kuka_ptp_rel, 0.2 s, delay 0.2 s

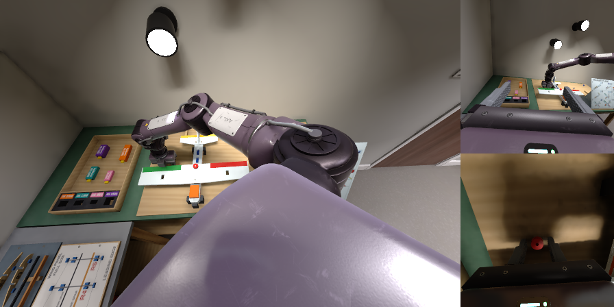R joints 74 14 -113 41 -60 9 -7, 595 -191 23, 0 0 -100, -77 -64 0, 43. L joints -33 67 45 93 -60 61 -136, 449 398 402, 48 -88 -7, -87 -48 11, 110. Torso joints 828. Base. Head -53 55. Camera 99 -56 729, 34 -46 -82, -80 -60 0

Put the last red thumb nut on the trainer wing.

R: GRIP(13.9)
